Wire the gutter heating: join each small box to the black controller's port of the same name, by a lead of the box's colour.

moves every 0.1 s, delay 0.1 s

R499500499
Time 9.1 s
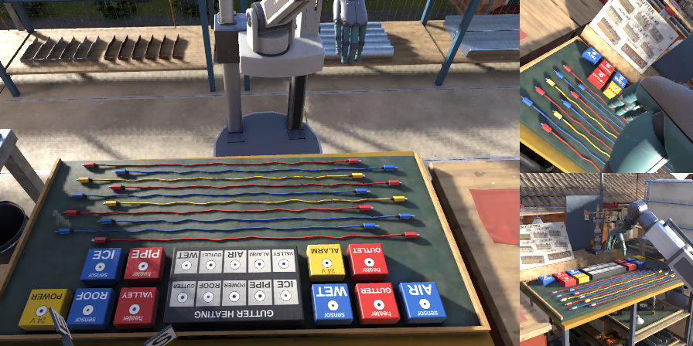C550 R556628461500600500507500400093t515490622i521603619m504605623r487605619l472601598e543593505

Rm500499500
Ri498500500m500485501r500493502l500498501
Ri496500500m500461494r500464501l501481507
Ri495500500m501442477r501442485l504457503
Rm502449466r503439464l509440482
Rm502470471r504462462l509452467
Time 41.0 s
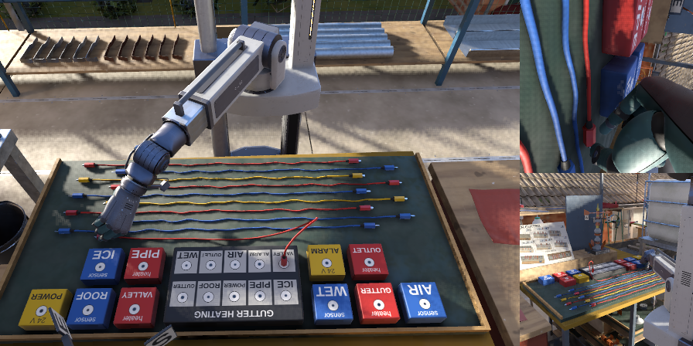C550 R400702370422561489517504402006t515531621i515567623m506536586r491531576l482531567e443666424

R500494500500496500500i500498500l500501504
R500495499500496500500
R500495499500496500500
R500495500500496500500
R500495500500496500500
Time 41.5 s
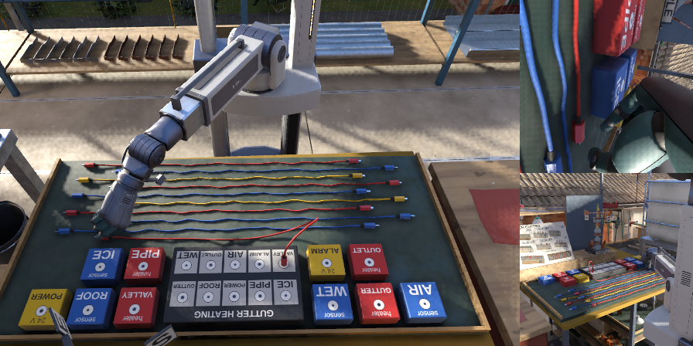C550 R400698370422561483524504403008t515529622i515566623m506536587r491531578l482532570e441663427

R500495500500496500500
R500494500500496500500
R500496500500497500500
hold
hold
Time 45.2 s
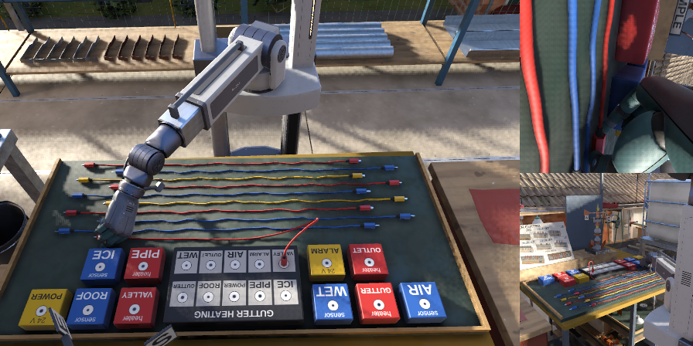C550 R400707368423560478530504405010t513526622i515565623m506536587r491531578l482532570e440671425

Ri501497500
Ri501495500
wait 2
Ri501495499
R499506500
R499504500
R499502499i500498500
R499500499i500499500
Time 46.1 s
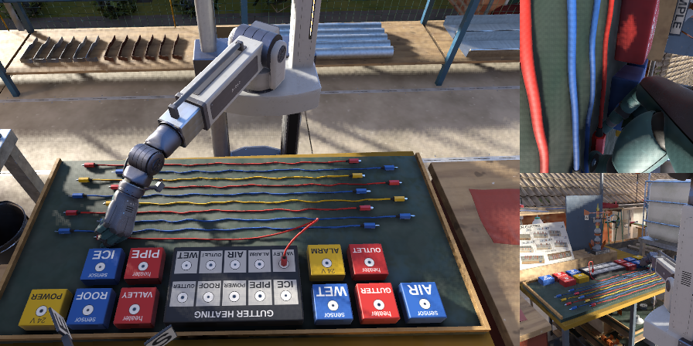C550 R400706368424561478530504405010t514525622i515565622m506536587r491531578l482532570e440670425

R499497500i500499500
R499493500i501496500
R501490499i501495499
R502487499i501495499
R502487499
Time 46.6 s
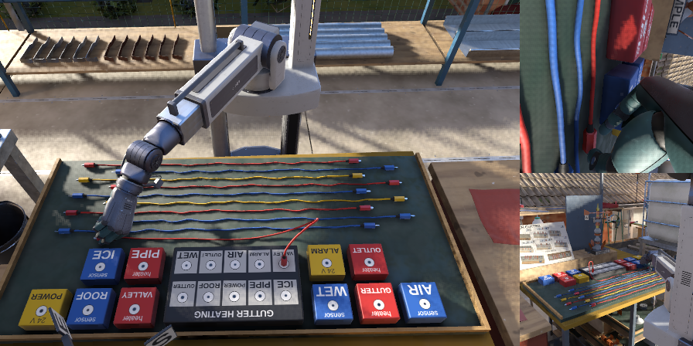C550 R400702368424561479531505405006t515527622i516559622m506536587r491531578l482532570e440666425

R501492499i499504501
hold
Ri499503501
Ri500498500
Ri501496499
Ri501495499
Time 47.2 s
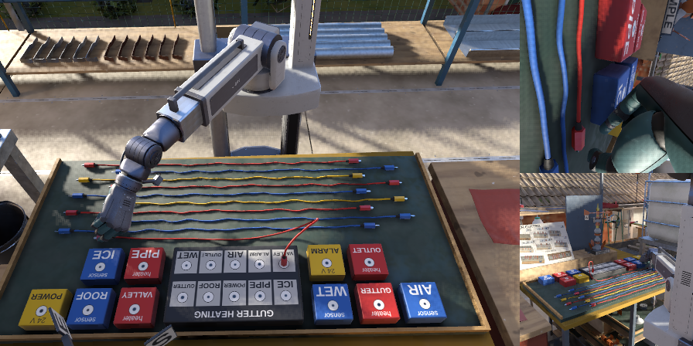C550 R400700368424561479531505405006t515528622i516562622m506536587r491531578l482532570e440665425

hold
Ri499504501
Ri499504501
Ri499500500
Ri501496499
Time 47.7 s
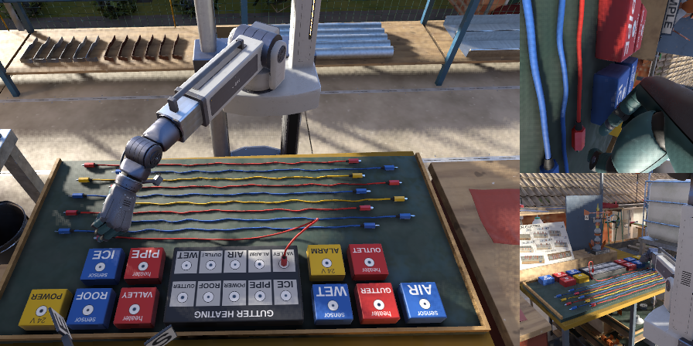C550 R400700368424561479531505405006t515528622i516562622m506536587r491531578l482532570e440665425

hold
Ri501497499
Ri499503501
Ri499507502
Ri499506501
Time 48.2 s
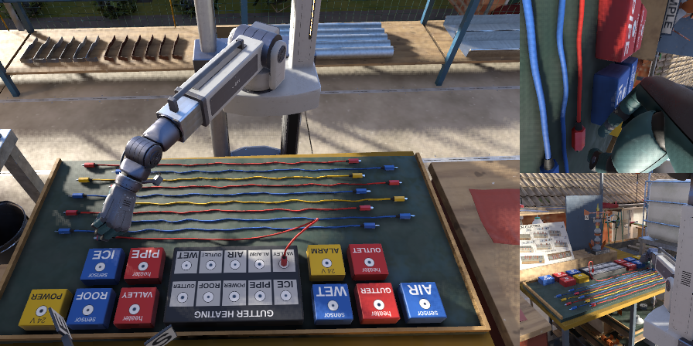C550 R400700368424561479531505405006t515528622i516560622m506536587r491531578l482532570e440665425

Ri499500500
Ri500498500
Ri500501500
Ri500499500
Ri501496499
hold
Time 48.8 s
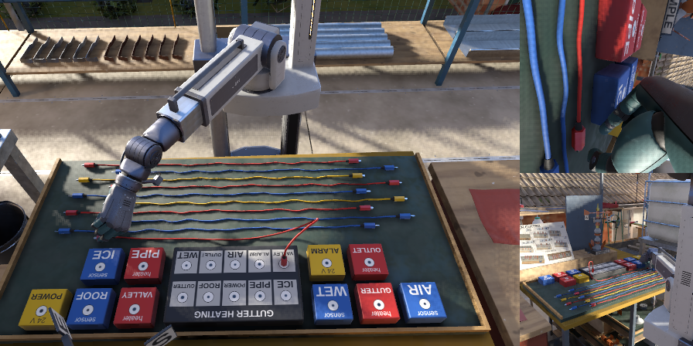C550 R400700368424561479531505405006t515528622i516560622m506536587r491531578l482532570e440665425

hold
Ri499505501
Ri499506501
hold
Ri500501500
Ri500501500
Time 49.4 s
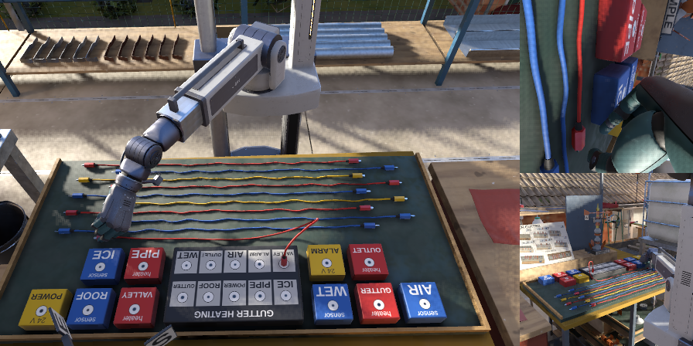C550 R400700368424561479531505405007t515528622i516563622m506536587r491531578l482532570e440665425

Ri500502501
hold
Ri500501500
Ri500497500
Ri500498500
Ri500499500
Ri500498500
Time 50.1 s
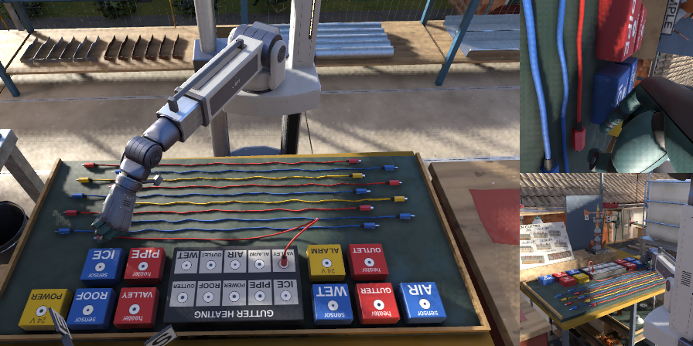C550 R400700368424561479531505405007t515527622i516563622m506536587r491531578l482532570e440665425

Ri500496499
Ri501495499
hold
Ri500504501
hold
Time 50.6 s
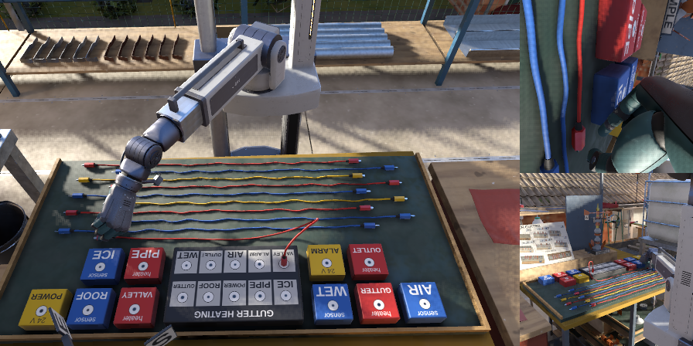C550 R400700368424561479531505405005t515527622i517559622m506536587r491531578l482532570e440665425

Ri499502501
Ri500496499
hold
hold
R499505501500497500500t500501500i499507501
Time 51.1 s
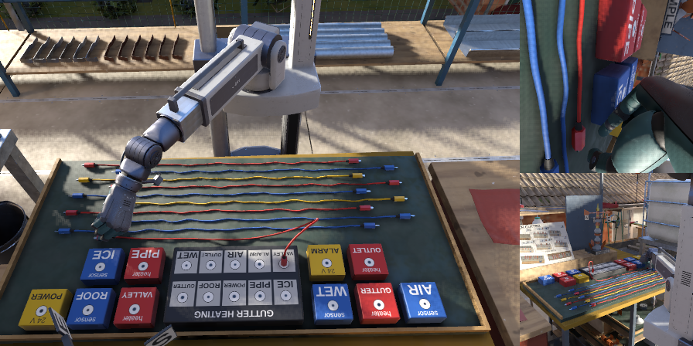C550 R400700368424561479531505405005t515528622i516558621m506536587r491531578l482532570e440665425

R498509503500495500500
R498509503
R499509501500499500500t500501500
R500509500
R500508499
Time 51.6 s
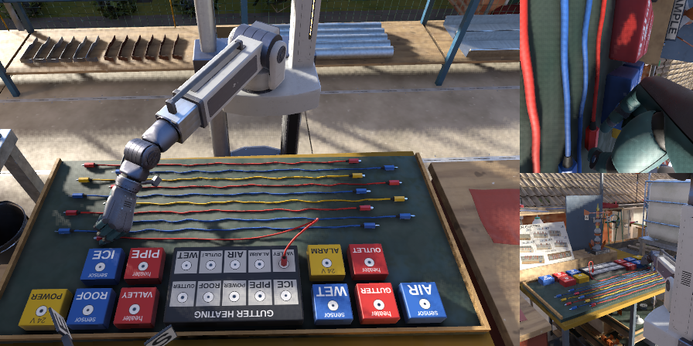C550 R400705369425561475535505406007t515529622i515565622m506536587r491531578l482532570e438669427

R500506498
R500504499
hold
R500502499
hold
Rt500503499i500502500
Rt501511497i501493499m500499498r500499498l500500499
